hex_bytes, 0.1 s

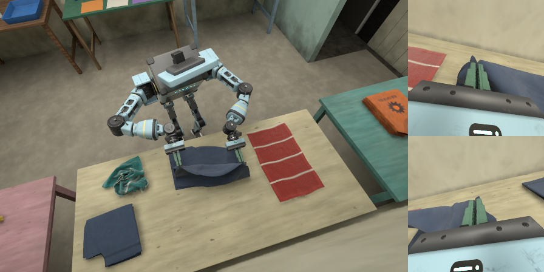R -175 989 402, 28 21 -94, -96 0 -28, 5. L 173 1038 439, 27 21 -94, -96 1 -28, 5. Base. Camera 2000, -3 86 50, 100 4 0

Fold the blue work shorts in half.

7C57E67C88008257FCF237E87FF7D780482E80CFFF800800800
